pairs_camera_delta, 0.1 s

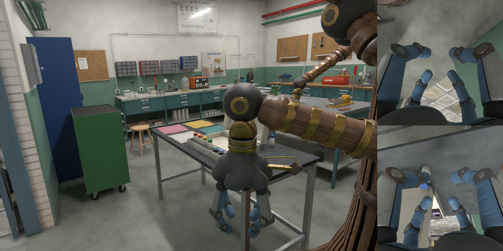R 666 -3 1519, -22 96 17, -44 6 -90, 62, tips 0 -40 179, 40 -1 179, 0 41 179, -41 0 179. L 125 225 532, 5 97 25, 48 20 -85, 56, tips 0 37 179, 38 0 179, 0 -38 179, -38 0 179. Base. Camera 590, -5 -97 -26

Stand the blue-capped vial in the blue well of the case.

R: position x=-35 y=+8 z=+32 rotation rx=-0.8 ry=+1.4 rz=+2.9 grip=+1 thumb thumb_x=+0 thumb_y=+0 thumb_z=+0 index index_x=+0 index_y=+0 index_z=+0 middle middle_x=+0 middle_y=+0 middle_z=+0 ring ring_x=+0 ring_y=+0 ring_z=-1 | L: position x=-1 y=+0 z=+1 rotation rx=+0.0 ry=+0.0 rz=-0.1 grip=+1 thumb thumb_x=+0 thumb_y=+1 thumb_z=+0 index index_x=+1 index_y=+0 index_z=+0 middle middle_x=+0 middle_y=+1 middle_z=+0 ring ring_x=-1 ring_y=+0 ring_z=+0 | base forward=+0 left=+0 turn_left=+0.0
